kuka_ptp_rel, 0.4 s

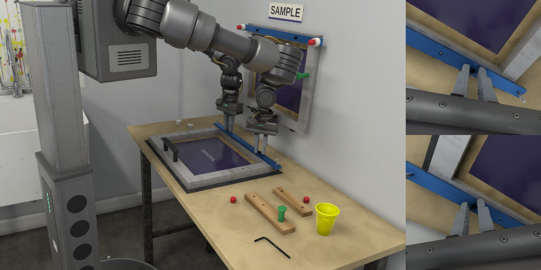R joints 69 27 -95 79 -71 -15 107, 528 -233 48, 0 0 -100, -54 84 0, 16. L joints 76 -13 -120 41 -62 10 -24, 575 4 49, 0 0 -100, -10 100 0, 16. Torso joints 878. Base. Camera -388 -1095 602, 56 74 -37, 81 -59 3

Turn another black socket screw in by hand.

R: PTP_REL {A1 4.32, A2 -0.80, A3 -8.71, A4 1.43, A5 5.09, A6 4.07, A7 -42.36}
L: PTP_REL {A1 -3.77, A2 0.64, A3 13.52, A4 -5.27, A5 -6.51, A6 -10.62, A7 36.09}
